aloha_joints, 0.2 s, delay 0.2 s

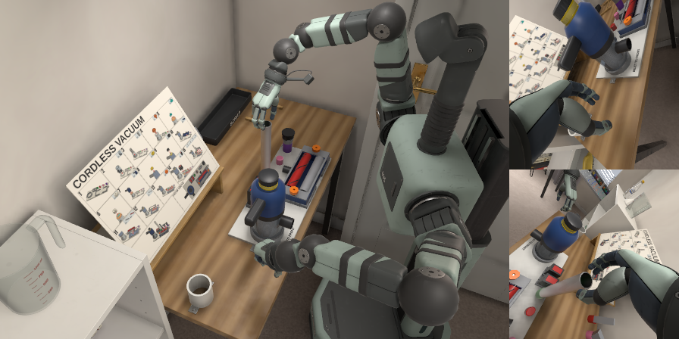R joints 168 -2 -28 111 -55 -33 -35, 446 -200 297, 1 1 -100, 63 78 1, 40, tips 13 13 104, 20 66 105, 6 66 105, -8 34 56. L joints 144 51 33 120 27 -18 -79, 445 182 142, -1 1 -100, -51 86 1, 42, tips 12 -12 104, 19 -66 105, 5 -66 105, -9 -34 56. Torso joints 613. Base. Camera 489 776 1092, -1 -70 -71, -100 1 0
[2.508, 0.896, 0.574, 2.099, 0.473, -0.313, -1.380, 0.52, 0.012, -0.012, 0.104, 0.019, -0.066, 0.105, 0.005, -0.066, 0.105, -0.009, -0.034, 0.056, 2.938, -0.031, -0.483, 1.943, -0.963, -0.572, -0.614, 0.50, 0.013, 0.013, 0.104, 0.020, 0.066, 0.105, 0.006, 0.066, 0.105, -0.008, 0.034, 0.056, 0.613, 0.000, 0.000, 0.000]

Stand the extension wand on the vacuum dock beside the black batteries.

[2.509, 0.895, 0.575, 2.098, 0.473, -0.314, -1.379, 0.52, 0.012, -0.012, 0.104, 0.019, -0.067, 0.105, 0.005, -0.066, 0.105, -0.009, -0.034, 0.055, 2.945, -0.045, -0.511, 1.917, -1.013, -0.595, -0.577, 0.50, 0.013, 0.014, 0.104, 0.020, 0.065, 0.105, 0.006, 0.065, 0.105, -0.008, 0.034, 0.056, 0.612, 0.000, 0.000, 0.000]
